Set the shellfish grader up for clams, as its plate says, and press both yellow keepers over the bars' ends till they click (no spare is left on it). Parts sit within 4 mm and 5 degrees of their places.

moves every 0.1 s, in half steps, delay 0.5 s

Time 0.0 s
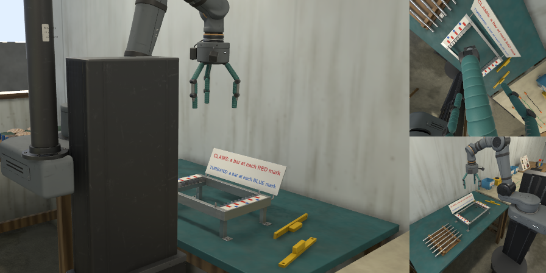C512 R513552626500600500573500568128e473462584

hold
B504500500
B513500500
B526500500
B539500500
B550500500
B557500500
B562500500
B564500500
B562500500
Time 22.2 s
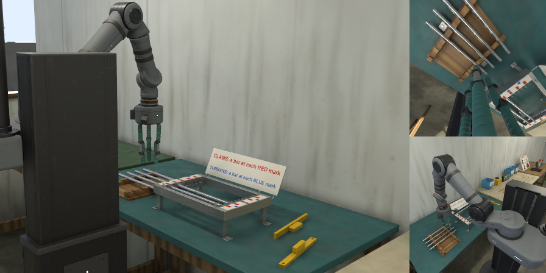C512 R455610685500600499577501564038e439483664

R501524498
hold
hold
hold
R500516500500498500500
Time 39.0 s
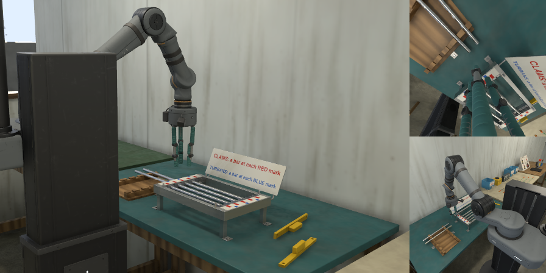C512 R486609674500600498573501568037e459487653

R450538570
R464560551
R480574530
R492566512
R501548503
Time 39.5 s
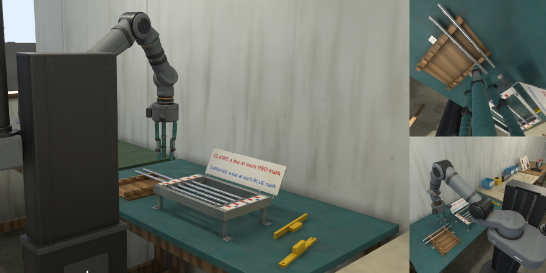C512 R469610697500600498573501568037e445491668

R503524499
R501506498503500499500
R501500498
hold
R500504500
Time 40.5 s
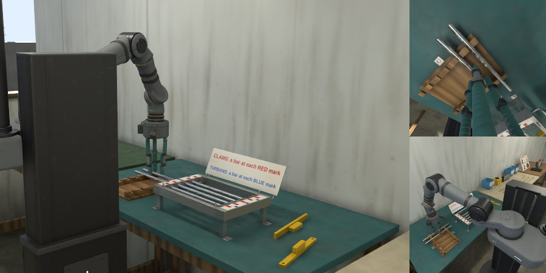C512 R460628709500600500573500568038e442507679

hold
hold
R498500499500502500472
hold
R500500500500500500500
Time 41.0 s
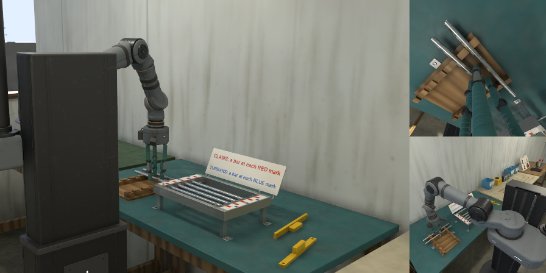C512 R460635709500600499573501568037e443512680

hold
hold
hold
hold
hold
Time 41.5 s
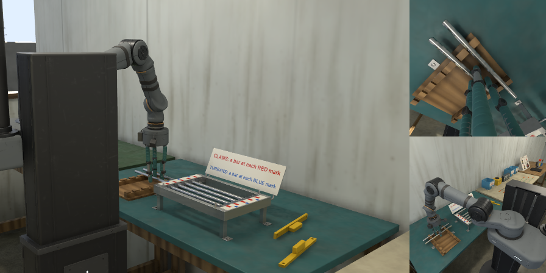C512 R460636709500600500573500568033e443513680

hold
hold
R500478500
R501452498
R505424492
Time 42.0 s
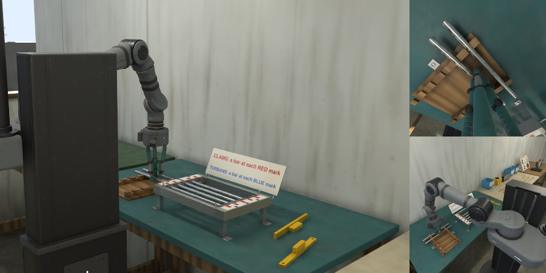C512 R460636709500600500573500569020e443513680

R514408483
R533416464
R553438444
R570468429
R576488421
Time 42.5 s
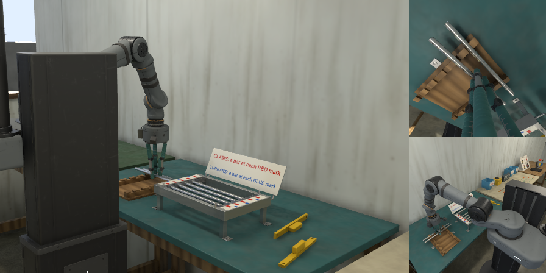C512 R461631709500600500573500568019e442509679

R577498419
R577500419
R577498419
R579498420
R579498420
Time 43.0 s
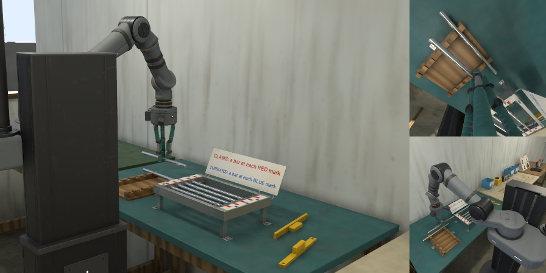C512 R471613698500600500573499569019e447493668

R577500419e561502440
R578500417
R578498417
R580498418
R575498422
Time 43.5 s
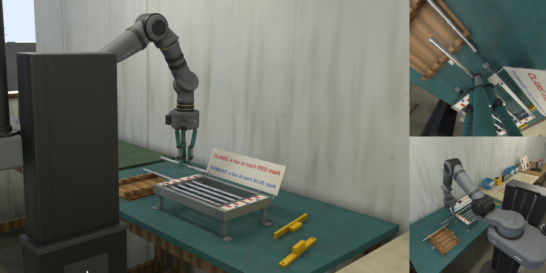C512 R492613675500600500573500569019e463492653

R568502430
R556506444
R536518464
R518524483
R503518495
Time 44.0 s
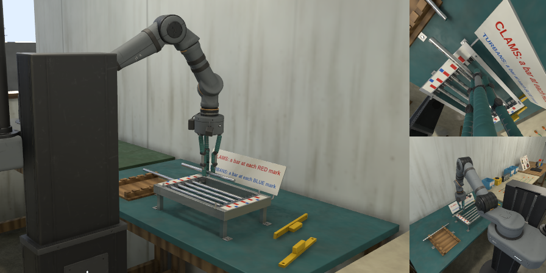C512 R513613653500600500573500569019e479494637

hold
hold
R500498500
R500502500
R499510502
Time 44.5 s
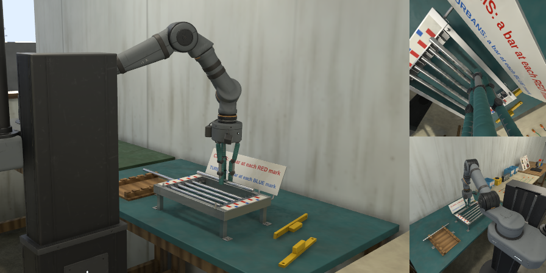C512 R526617640500600500573500569019e488500627

R499520502498500499500
R500524500
R500522500
R500512500
hold
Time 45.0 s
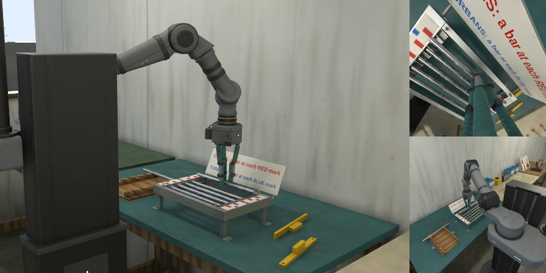C512 R526618640500600500573500569019e488500627

hold
hold
R500500500500500500510
R500500500500500500508
hold
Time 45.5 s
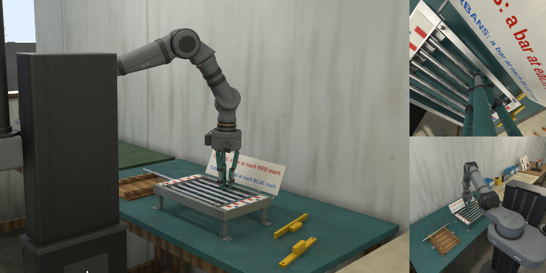C512 R526623640500600499573500569019e489504628

hold
hold
hold
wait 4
R500484500
R500464500
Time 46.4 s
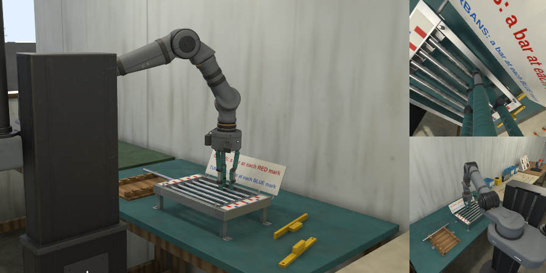C512 R526623640500600499573500568028e489504628

R500444500
R498436499
R500442500
R499460502
R499480502
hold
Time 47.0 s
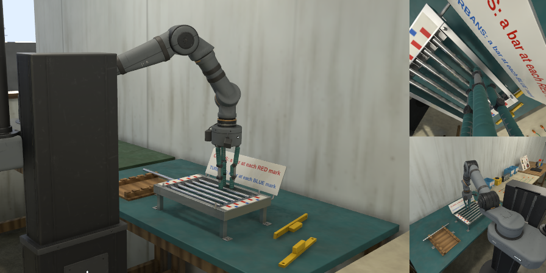C512 R526618640501600499573500568027e488501628

hold
hold
B497500500
B490500500
B479500500
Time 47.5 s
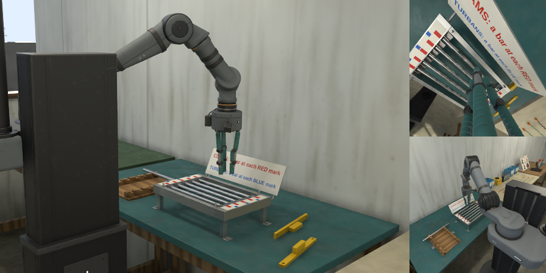C512 R526607640501600499573500568027e484493626

B468500500
B458500500
B449500500
B443500500
B438500501
B434500501
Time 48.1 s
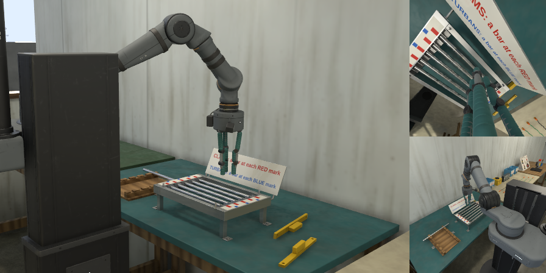C512 R528607638501600499573500569027e487493624

B432500500
R501500498 B434500500
B437500500
B440500500
B446500500
